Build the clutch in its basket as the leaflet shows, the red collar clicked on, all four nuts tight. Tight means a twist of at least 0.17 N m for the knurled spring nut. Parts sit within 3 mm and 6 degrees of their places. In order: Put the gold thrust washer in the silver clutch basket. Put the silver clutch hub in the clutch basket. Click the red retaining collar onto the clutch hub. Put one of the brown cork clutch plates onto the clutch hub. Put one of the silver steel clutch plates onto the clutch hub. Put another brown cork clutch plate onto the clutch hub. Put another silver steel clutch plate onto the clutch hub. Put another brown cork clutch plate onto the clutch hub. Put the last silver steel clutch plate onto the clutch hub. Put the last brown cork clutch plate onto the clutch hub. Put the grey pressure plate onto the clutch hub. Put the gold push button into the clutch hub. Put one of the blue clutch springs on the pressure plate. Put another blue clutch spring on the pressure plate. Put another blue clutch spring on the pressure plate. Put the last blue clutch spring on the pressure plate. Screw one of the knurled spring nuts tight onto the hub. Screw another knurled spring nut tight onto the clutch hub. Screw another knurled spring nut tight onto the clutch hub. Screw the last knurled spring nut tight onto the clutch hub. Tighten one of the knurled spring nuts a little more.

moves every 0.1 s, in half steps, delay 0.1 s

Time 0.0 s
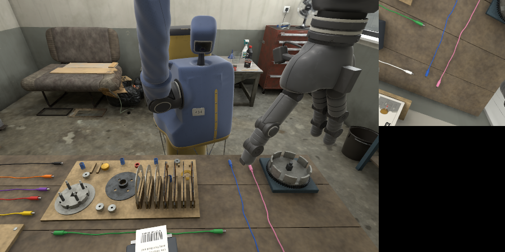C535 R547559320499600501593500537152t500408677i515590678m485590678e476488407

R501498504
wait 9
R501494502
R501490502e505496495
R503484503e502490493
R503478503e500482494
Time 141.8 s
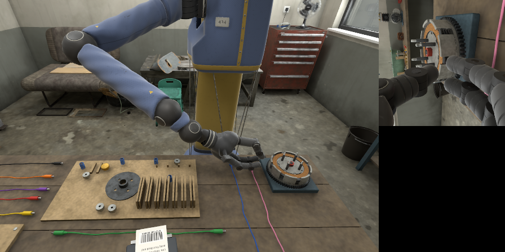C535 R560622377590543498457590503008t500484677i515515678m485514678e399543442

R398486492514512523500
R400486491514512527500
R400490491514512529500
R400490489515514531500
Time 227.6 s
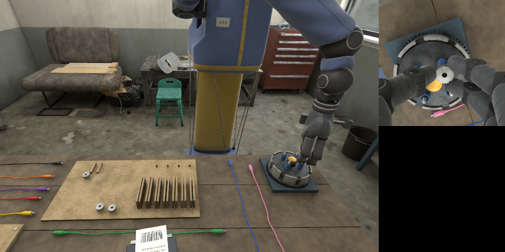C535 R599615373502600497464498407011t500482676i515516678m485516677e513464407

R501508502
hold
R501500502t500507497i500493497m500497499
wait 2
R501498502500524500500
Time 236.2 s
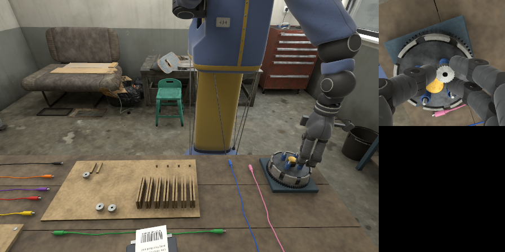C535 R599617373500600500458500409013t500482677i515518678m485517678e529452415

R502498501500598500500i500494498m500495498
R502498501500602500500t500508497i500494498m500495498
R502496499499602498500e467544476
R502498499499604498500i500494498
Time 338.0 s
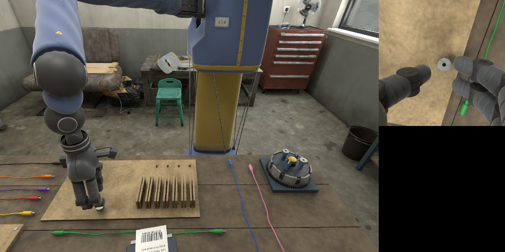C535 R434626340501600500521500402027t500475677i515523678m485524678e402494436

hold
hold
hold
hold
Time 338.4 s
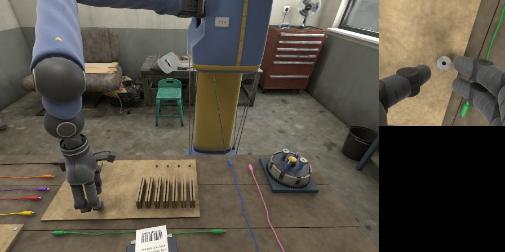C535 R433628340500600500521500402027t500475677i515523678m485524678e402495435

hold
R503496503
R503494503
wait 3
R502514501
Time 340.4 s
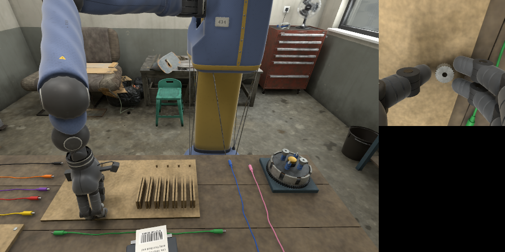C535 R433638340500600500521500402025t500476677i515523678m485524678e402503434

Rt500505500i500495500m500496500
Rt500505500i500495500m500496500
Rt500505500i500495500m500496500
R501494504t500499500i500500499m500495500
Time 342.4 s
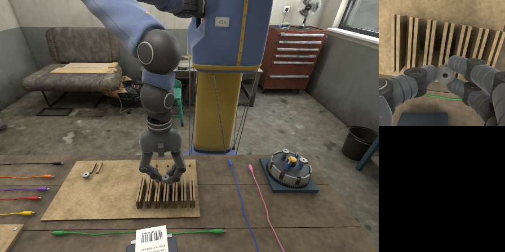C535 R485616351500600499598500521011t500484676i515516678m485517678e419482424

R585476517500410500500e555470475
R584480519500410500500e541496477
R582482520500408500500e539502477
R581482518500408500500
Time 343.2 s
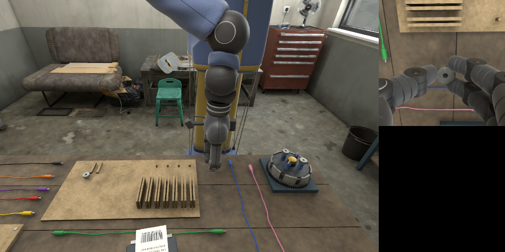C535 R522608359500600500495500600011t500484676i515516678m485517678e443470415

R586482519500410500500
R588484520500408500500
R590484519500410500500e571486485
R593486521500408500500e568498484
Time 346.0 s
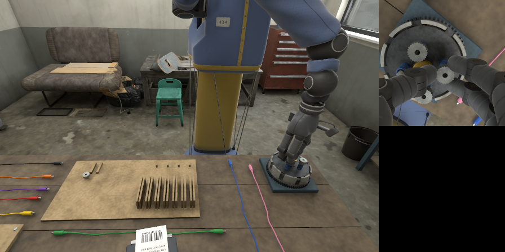C535 R589617373500600496418498443011t500483677i515516678m485517678e508462407

Rt500507497i500493497m500495498
hold
R501500502500504500500
R502498501500522500500
R502496501500546500500
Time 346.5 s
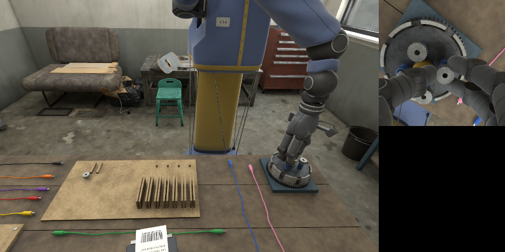C535 R589617373500600496417498444011t500483676i515516678m485517677e508462407

R502496501500570500500
R502496499500590500500
R502496499498600501500e490542486
R502498499498602501500
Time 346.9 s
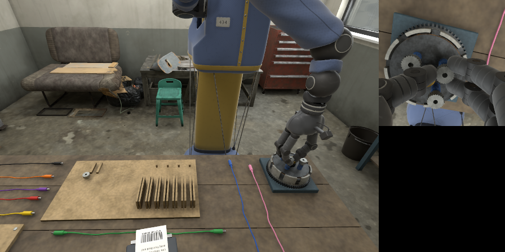C535 R589617372498600497400498492011t500483676i515516678m485517677e504468405

R499498498500604500500
R499498498499606498500
R498498501498604501500e487546489
R498496501498602501500
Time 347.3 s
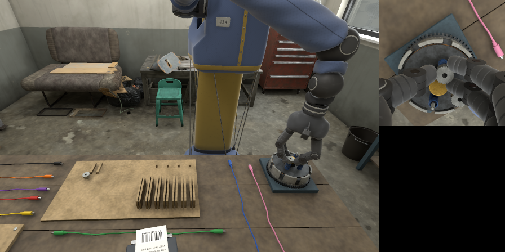C535 R589617372497600499425498566011t500483676i515516678m485516677e500479402

R498498501500602500500
R498498501500602500500e483544492
R496498501500600500500
R497498503500598500500
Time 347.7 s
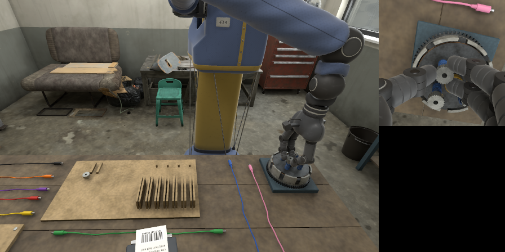C535 R589617371496600501493498600011t500483676i515515678m485516677e496488400

R497498503498598501500
R497498503498598501500e482538496
R497498505499596498500
R497498505499596498500
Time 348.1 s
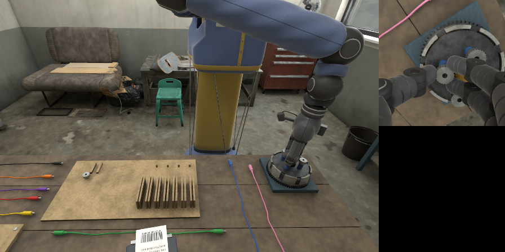C535 R588617372498600503563499577011t500483676i515516678m485517677e491496399

R497498505500596500500e483534498
R499498504500596500500
R499498504500594500500
R499498504500594500500
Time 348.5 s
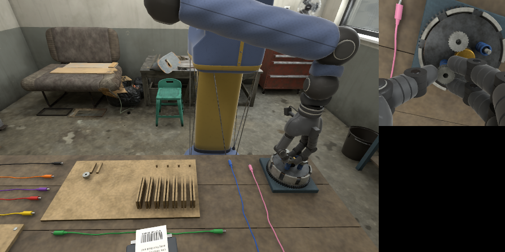C535 R587617372501600503599499514011t500484676i515516678m485518678e486504399

R501498504500594500500
R501498504498594501500
R501498504498592501500
R503498503500580500500
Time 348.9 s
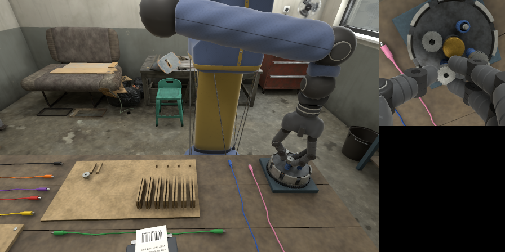C535 R588617373502600501584499445011t500484676i515517678m485518678e483512399

R502498501500564500500e510434499
R501498502498536501500e510414499
R501496502498512501500
hold
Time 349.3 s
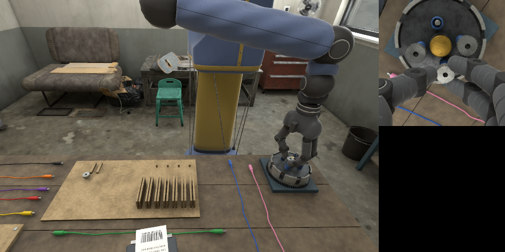C535 R588617373502600499549498413011t500484676i515517678m485517677e484505399

R498498501
Rt500505499i500494498
R500490500501498504500t500502499i500498499m500498499e516482500
R502482499500494508500t500499500i500501500m500501500e531460500
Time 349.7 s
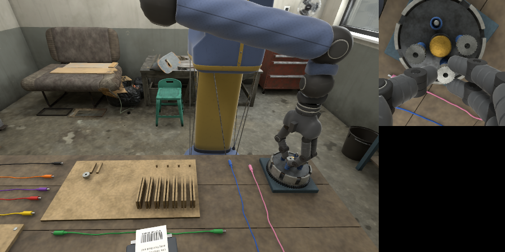C535 R588617373503600499549498413011t500484676i515517678m485517677e484504399

R504480499500476506500t500498500i500502500m500502500e527458501
R502480499499456502500t500497500i500502500m500504500e511474501
R500490500500434500500t500497500i500503500m500502500e502484501
R502496499500414500500t500496500m500502500e507476502
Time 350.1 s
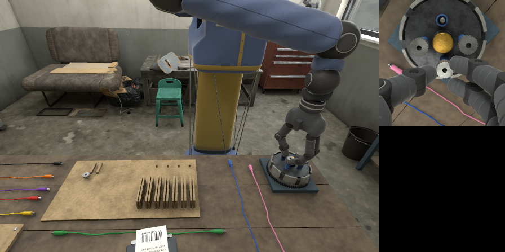C535 R588614373499600499563500423015t500481677i515519678m485519677e488497399

R504498499501406502500
R504498499501404502500
R504496499501402502500e516466504
R504496501501402502500
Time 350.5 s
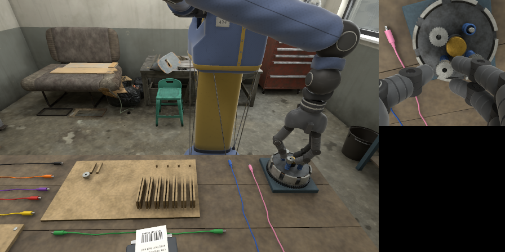C535 R588614372499600500598501482021t500478677i515521678m485521678e490490400

R504496501500402500500e516464506
R502498499500402500500
R504496499501404502500
R506498500501402502500e525466508
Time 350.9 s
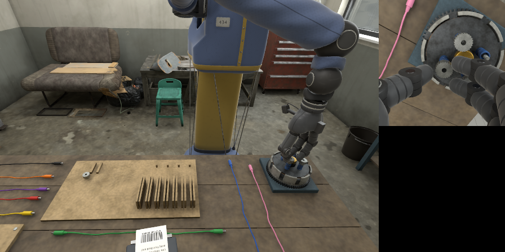C535 R588614372499600500584501554021t500477677i515521678m485521678e493481401

R507498502500402500500
R505496503500400500500e525462510
R503496503501400502500
R505496503500400500500
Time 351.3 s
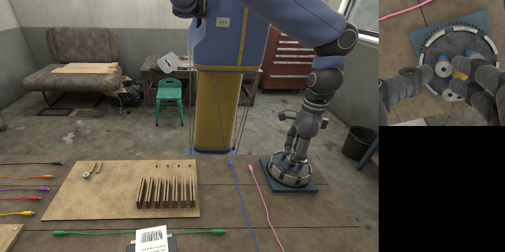C535 R589614372499600500523500597021t500477677i515521678m485521678e499473403

R505498505500398500500e528464513
R505498503500398500500
R503498505501398502500e538462517
R503498505501398502500
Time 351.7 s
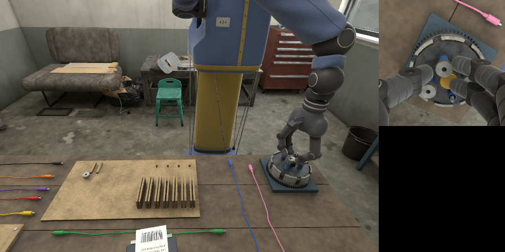C535 R589614372499600500448500585021t500477677i515521678m485521678e505463407

R503496505500398500500
R502496506500398500500e538464519
R499496504500400500500
R501498504500404500500e519488507
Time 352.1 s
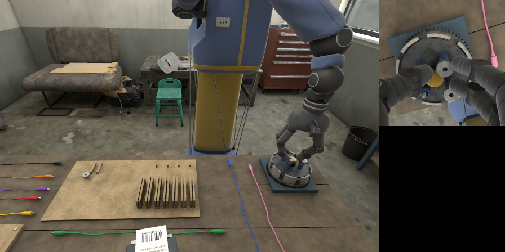C535 R589614373499600500403499523021t500477677i515521678m485521678e514454411

R499502504500412500500e482526486
R499508502500430500500e467544476
R498516501500452500500e475544478
R501512502498472501500e488530487
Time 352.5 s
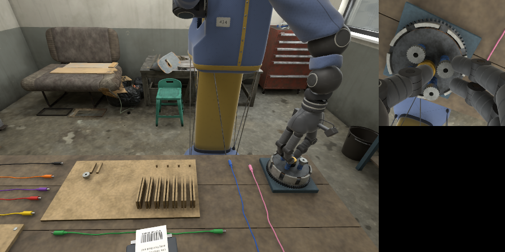C535 R589615373499600500409499459021t500477677i515521678m485521678e512456410

Re496518493
hold
hold
hold
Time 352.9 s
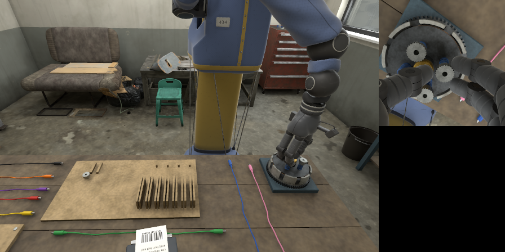C535 R589616373500600499415499447021t500477677i515521678m485521678e510459409

hold
hold
R501500502
hold
hold
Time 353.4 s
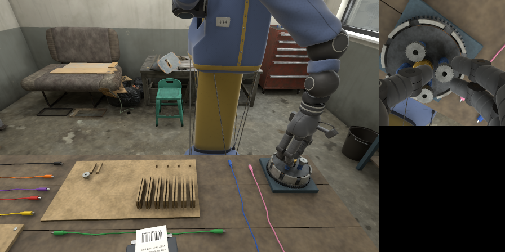C535 R588617373500600499415499448021t500477677i515521678m485521678e510459409

Rt500501500i500499500
R502498501501504502500t500505500i500495500m500496501e496518493
R502498501501510502500e487526489
R501498502500518500500t500505500i500495500m500496500e477534485
R502498501500528500500t500501500i500500499m500494500
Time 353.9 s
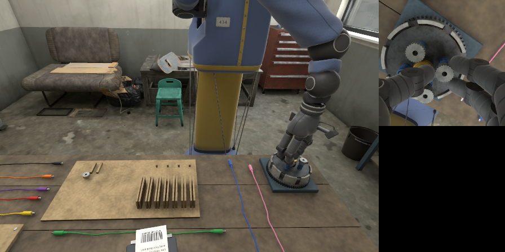C535 R588617373499600499413499451015t500481677i515518678m485519678e509461408

R502500501500548500500m500494500
R502500501500568500500m500498500
R502498499499586498500t500505498i500496499
R502498499499596498500t500508497i500493499m500497498
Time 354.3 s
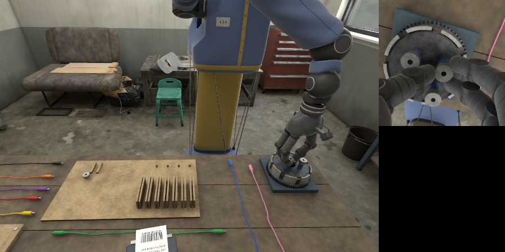C535 R589617373499600500401499485014t500481677i515518678m485515679e504468405

R501500498500600500500t500509497i500491498m500495497
R501500498500602500500i500492498e484546488
R501498498498602501500i500493498
R499498498498600501500
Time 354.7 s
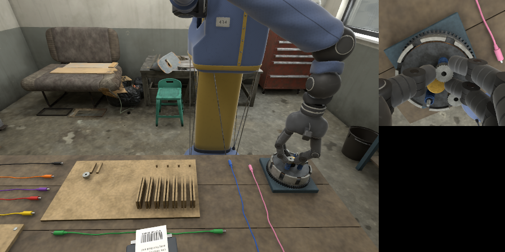C535 R589617372500600500418500557011t500482677i515517678m485514678e498478402

R500498500500596500500e483542492
R498498501500590500500e493524496
R498498501498588501500
R498498501498592501500e488532495
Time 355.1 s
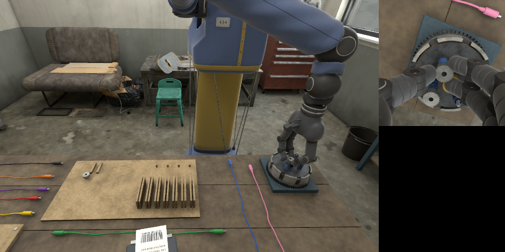C535 R589617372499600500477500597011t500482677i515517678m485515678e494485400

R498498501499594498500
R498498501499594498500
R496498501500596500500e493536496
R497500503500596500500
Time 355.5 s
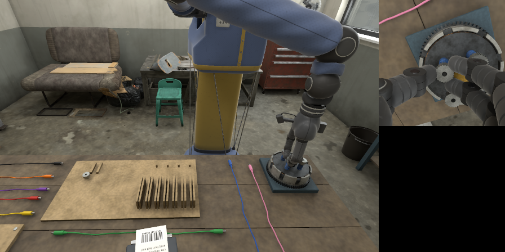C535 R588617371500600500547500588011t500483677i515517678m485515678e490493399

R499500504498598501500
R499500504498596501500
R499498504500596500500e493532498
R499500504500596500500
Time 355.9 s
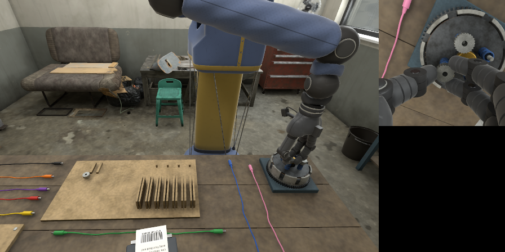C535 R588617372499600499594501533011t500483677i515518678m485516678e488500399

R500500506498596501500
R502500506498596501500e498530499
R501498504500590500500
R501500504500586500500e498510499
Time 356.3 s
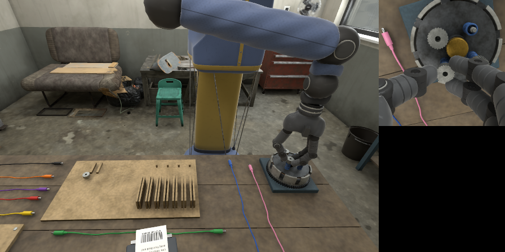C535 R588617372499600499592501461011t500483676i515518678m485516678e486507398

R503500503498576501500e508476500
R503498503498564501500e517444502
R503498503500542500500e511456501
hold
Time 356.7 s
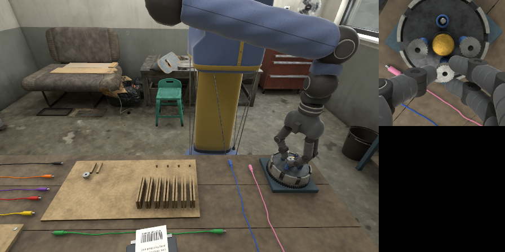C535 R588617373499600499555500417011t500483677i515518678m485515678e488502399

hold
R501498502500500500500
hold
Rt500506498i500493498
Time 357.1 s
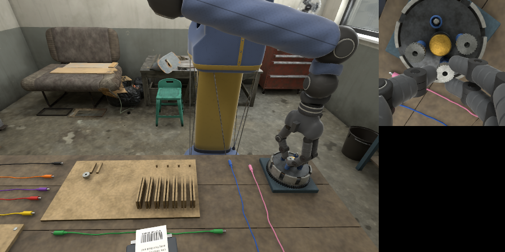C535 R588617373499600500549500413011t500483677i515518678m485515678e488500399

R502494501498498501500t500503499i500497499m500498499e504488501
R502486501498496501500t500499500i500501500m500501500e507472502
R501482502500480500500t500498500i500502500m500502500e507472502
R500480500501462502500t500497500i500503500m500503500e505472503
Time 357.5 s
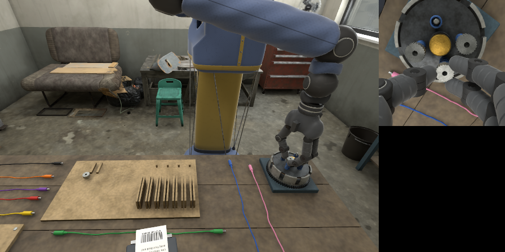C535 R588616373499600499550500413013t500482677i515519679m485516678e488497399

R502488501501440502500t500496500i500503500m500504500e513474503
R504494501501418502500i500502500m500504500e511474503
R502496499500406500500
R501498498500402500500e514468505
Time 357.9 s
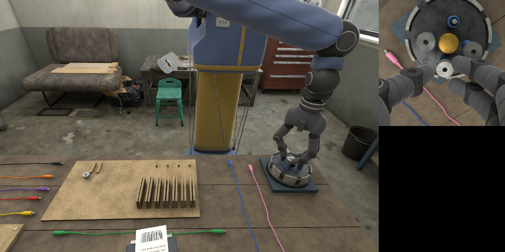C535 R588614373499600499583501444020t500478677i515522679m485519678e490490400

R501498498501402502500
R504498499501404502500m500501500e524466506
R504496501501402502500
R504496501501402502500
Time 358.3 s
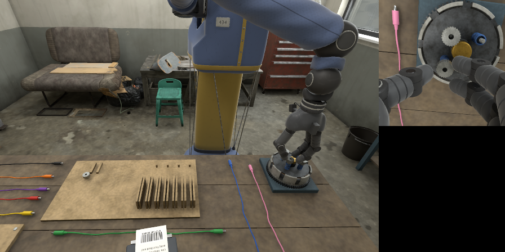C535 R588614372499600500599501515021t500478677i515522679m485521678e494482401

R504498501500402500500e523464508
R504498501500400500500
R505496503501398502500
R504496501501400502500e532464512
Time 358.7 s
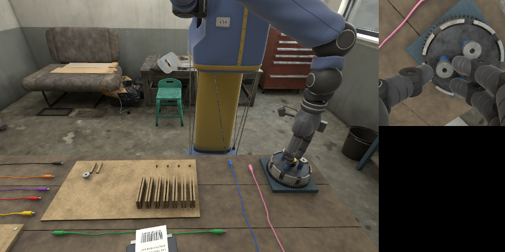C535 R588614372499600500561501580021t500478677i515522679m485522678e498473403

R507498502500398500500
R507496502500396500500e533462514
R503496503501396502500
R503498505501398502500e538464517
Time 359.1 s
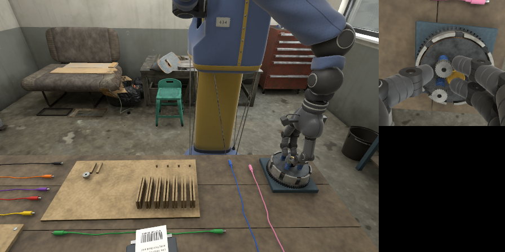C535 R589614372499600500486500599021t500478677i515522679m485522678e505463407

R503498505500398500500
R503498505500398500500e541464520
R503496505500398500500
R503496505500398500500
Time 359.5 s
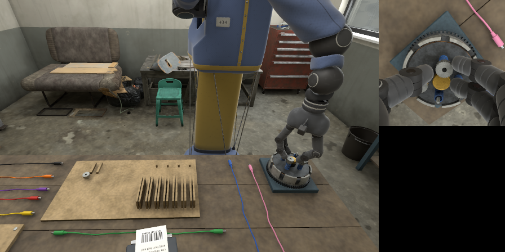C535 R589614372499600500420499560021t500478677i515522679m485522678e514454411

R501498504501396502500
R499500504501400502500e525488510
R499502504500410500500e485516490
R499508502500430500500e465538476
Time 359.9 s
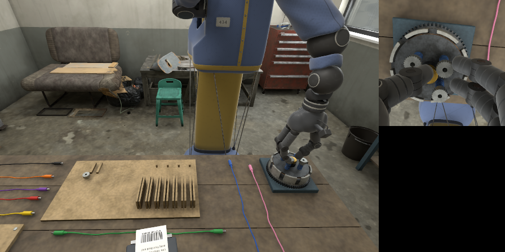C535 R589614373499600500401499486022t500478677i515522679m485522678e522448416

R498516501500452500500e473542476
R499512502500472500500e485530483
Re496514493
hold
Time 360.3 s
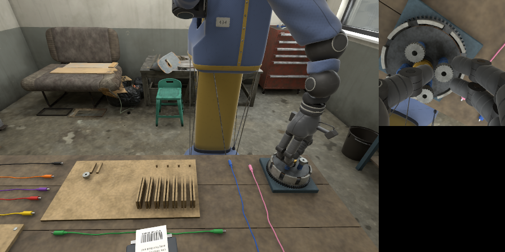C535 R588617373500600500414500448022t500478677i515522679m485522678e516454412

R503498503
Rt500502499i500498499
R501500502500502500500t500506499i500494499m500496500e496514493
R500498500500506500500t500505500e487520489
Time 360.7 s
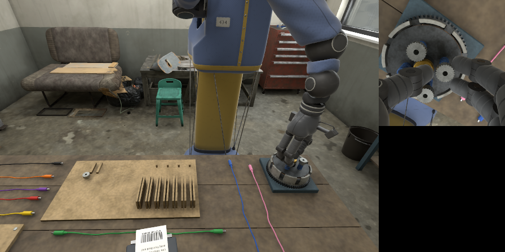C535 R588617373500600500415499448021t500478677i515522678m485522678e516454412

R500498500500514500500t500504500i500499500m500496500e484524488
R502498501500524500500t500499500i500501500m500496500
R502498501498542501500m500496500
R502498501498560501500m500496500
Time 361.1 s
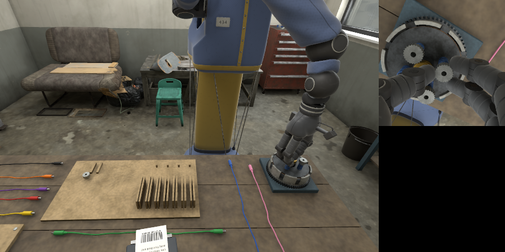C535 R588617373500600500410500457015t500481677i515519678m485517678e512457410

R502498499500578500500t500502500i500498500m500500499
R504498499500592500500t500506499i500496499m500498499
R503498495499600498500t500508497i500494498m500497498e473546482
R502500491499602498500t500507497i500493497m500496499
